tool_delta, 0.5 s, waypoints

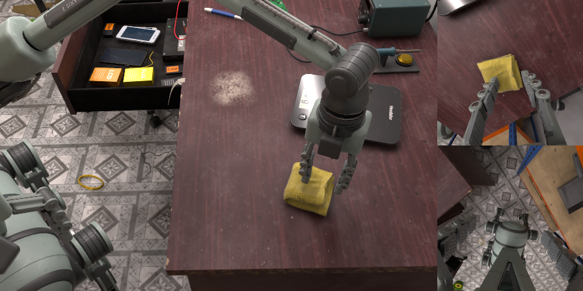R -252 442 182, 0 100 0, -73 0 -68, 116. L 154 607 410, 0 100 0, 91 0 -41, 46. Camera 1415, -4 78 63, 100 5 0

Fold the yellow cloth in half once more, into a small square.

R500500500 L500501441499500499500
